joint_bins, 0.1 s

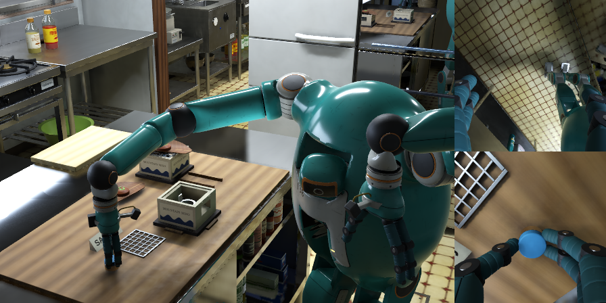R joints 75 46 -69 61 84 -81 -49, 577 -268 49, 0 0 -100, 21 98 0, 27, tips 0 -21 145, 12 22 147, -12 23 147. L joints 12 122 10 128 -56 81 -50, 281 338 295, 0 0 -100, 0 -100 0, 126, tips 0 75 145, 12 -74 147, -12 -74 147. Torso joints 486. Base. Camera 984 972 896, -48 -78 -40, -85 52 -1

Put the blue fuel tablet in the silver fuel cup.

129 134 128 137 131 125 131 25 128 128 128 128 128 128 128 128 128 124 130 129 127 129 126 127 255 128 128 128 128 128 128 128 128 128 129 128 128 128
